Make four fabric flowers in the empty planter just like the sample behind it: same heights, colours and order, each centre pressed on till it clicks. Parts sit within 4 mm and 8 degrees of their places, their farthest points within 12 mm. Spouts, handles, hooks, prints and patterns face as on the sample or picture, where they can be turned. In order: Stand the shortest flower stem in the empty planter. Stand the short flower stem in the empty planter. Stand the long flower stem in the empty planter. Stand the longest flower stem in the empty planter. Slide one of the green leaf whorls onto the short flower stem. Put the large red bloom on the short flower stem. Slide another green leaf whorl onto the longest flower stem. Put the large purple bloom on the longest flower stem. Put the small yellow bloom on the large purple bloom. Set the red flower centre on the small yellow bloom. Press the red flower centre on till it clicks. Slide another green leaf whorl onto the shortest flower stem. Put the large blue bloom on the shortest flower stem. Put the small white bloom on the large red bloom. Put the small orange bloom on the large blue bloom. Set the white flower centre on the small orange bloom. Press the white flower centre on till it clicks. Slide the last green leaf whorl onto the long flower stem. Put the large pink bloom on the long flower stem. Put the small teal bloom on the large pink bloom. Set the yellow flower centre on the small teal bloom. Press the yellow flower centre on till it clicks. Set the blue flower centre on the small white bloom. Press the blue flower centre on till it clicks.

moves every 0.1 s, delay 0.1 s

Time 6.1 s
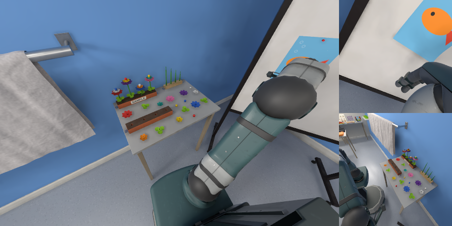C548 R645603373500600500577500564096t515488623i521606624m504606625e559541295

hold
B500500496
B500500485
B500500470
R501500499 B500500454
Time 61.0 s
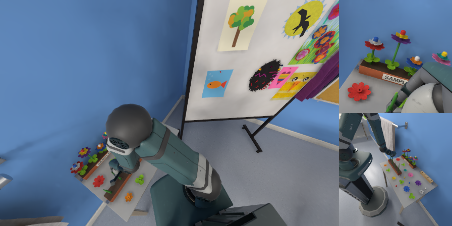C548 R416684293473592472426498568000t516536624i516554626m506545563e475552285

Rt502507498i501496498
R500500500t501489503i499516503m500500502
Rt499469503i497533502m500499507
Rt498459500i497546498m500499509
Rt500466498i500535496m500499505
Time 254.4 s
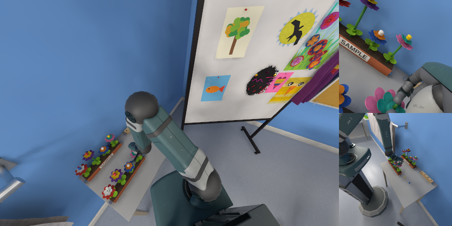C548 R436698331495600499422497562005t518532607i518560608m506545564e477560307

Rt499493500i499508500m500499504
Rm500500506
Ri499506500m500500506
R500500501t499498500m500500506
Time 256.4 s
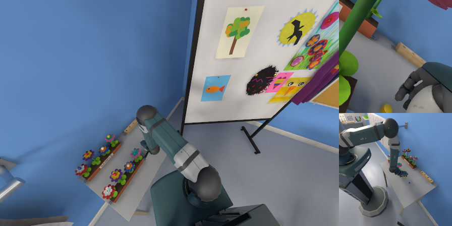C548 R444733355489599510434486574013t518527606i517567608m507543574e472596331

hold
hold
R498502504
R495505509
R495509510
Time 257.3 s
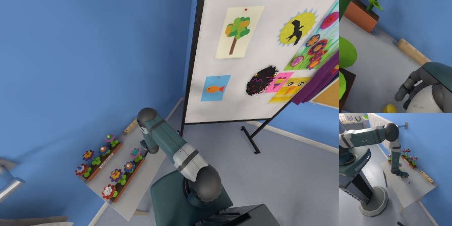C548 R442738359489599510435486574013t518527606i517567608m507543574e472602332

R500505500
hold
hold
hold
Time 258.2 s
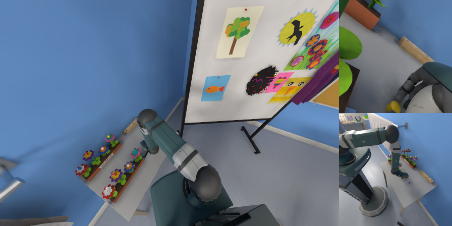C548 R442740359489599510435485574007t518531606i518563608m507543574e472604332

Rt500497500i500499499
Rt500500499i500498498m500500499
Rt500503498i500497497m500500497
R501497500t501505498
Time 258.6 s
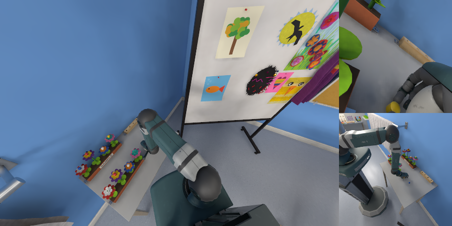C548 R442740359489599510435485574007t518529606i518561607m507543574e472604332

R501490499t501505498i501495499m500500497
R503479495t501505499m500500497
R506467489m500500497
R508458484500499500500t500505498i501494498m500500497
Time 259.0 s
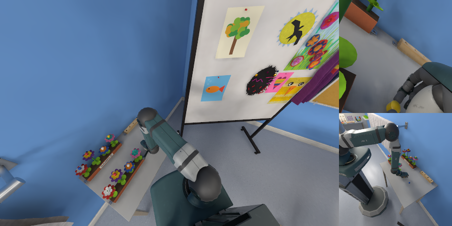C548 R443736358489599510435485574005t518532606i518560608m507543570e472600332

R509452481500498500500m500500497
R507449479500498500500
R505448478500497500500m500500497
R501449476500496500500
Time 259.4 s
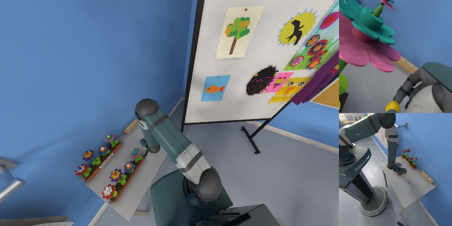C548 R446717351489599510433485573004t518532606i518560608m507543567e475581326

R496450475500495500500
R488456473499493500500m500501498
R478463471499491500500
R475473474500491500500
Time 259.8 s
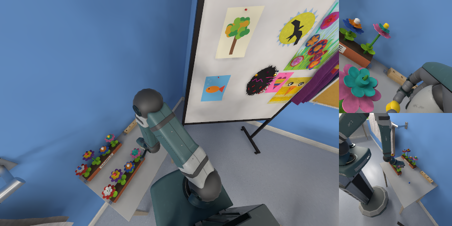C548 R445697341488599509428485568004t518532606i518560608m507543565e480562314

R479483480500493500500
R487491487500495500500
hold
hold
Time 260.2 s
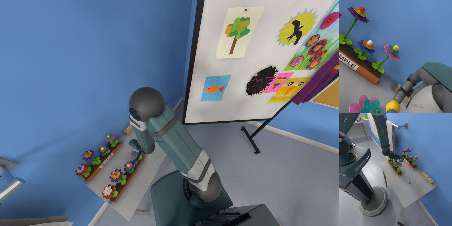C548 R437689333487599508421485560005t518532606i518560608m507544563e482555305

hold
hold
R499504498499499498500
R498507497498498497500
R497508498498498496500
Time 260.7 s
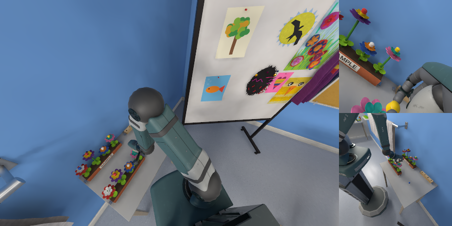C548 R436689332488599508421486559005t518532606i518560608m507544563e481555304

R497507499499498496500
R499506499
R500505499
R500504500
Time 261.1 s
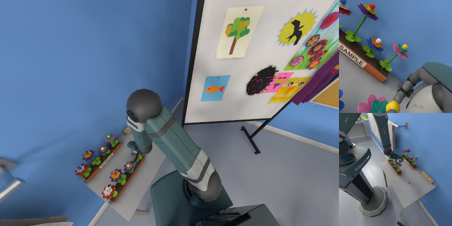C548 R436692331493600506419491557005t518532606i518560608m507544563e480556305

R500504500
R500504500500500500500
R500504500
hold
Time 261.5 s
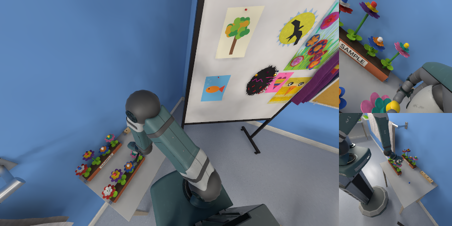C548 R436694331493600505419491557005t518532606i518560608m507544563e478558305

R501501500
hold
hold
R500500500
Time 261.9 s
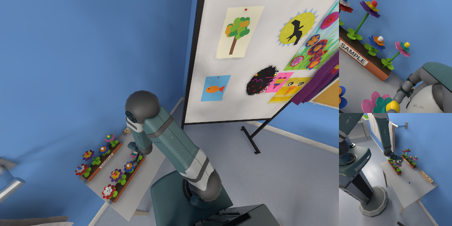C548 R436695331493600506419491557005t518532606i518560608m507544563e478558306

Rt500503498i500496498
Rt500501500i500499500
R500499500498502500500t500498500i500502500
R500496500494507500500t500497501i500502500
R500494500490511501500t500497500
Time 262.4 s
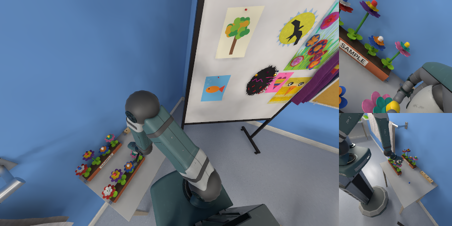C548 R436695331493600505419491558006t518532607i518561609m507544563e478558306

R500493500489513502500
R500494501490512502500t500501500i500502500m500500502
R500496501t500501500i500501500m500499506
Rm500499507
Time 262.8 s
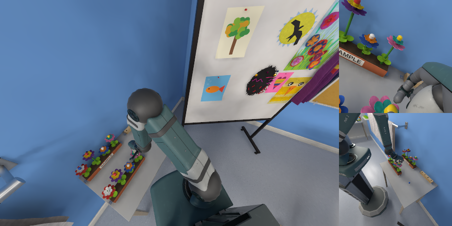C548 R436692331490599492430499571009t518529607i518563608m507544564e481555305

R501500500500500500500m500499507
Rm500500505
Rt499505500i500494500m500501504
hold
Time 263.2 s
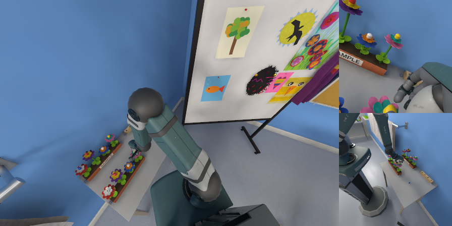C548 R436692331490599490431500572008t518530607i518564608m507543572e481555305

hold
Rt500503499i501494499
Ri501494499
hold
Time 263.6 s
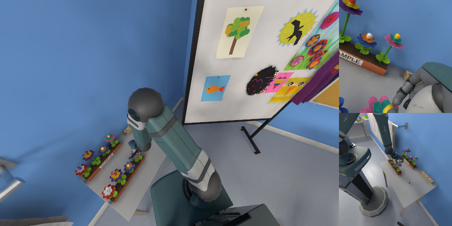C548 R436692331490599491431500572001t517535607i518557608m507544574e481555305

Rt500502500i500496500
Rt500503500
hold
Rt500504500i500499500
